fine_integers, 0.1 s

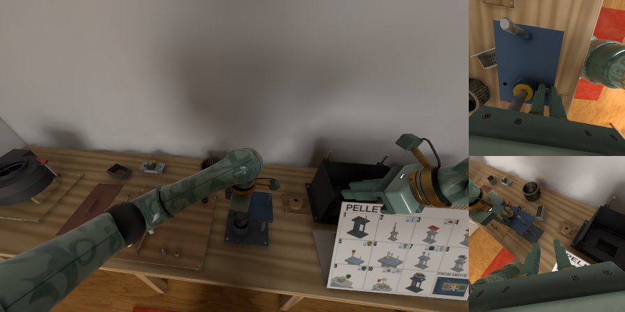R 413 -245 349, 46 45 -76, 70 -71 0, 27. L 417 20 194, 0 0 -100, -100 9 0, 10. Base. Camera 123 8 699, 73 8 -67, 11 -99 0
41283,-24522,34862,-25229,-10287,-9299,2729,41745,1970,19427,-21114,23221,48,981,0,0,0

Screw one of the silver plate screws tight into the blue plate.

41308,-24474,34863,-25233,-10289,-9294,2729,41762,2046,19391,-21083,23238,63,670,-4,4,0
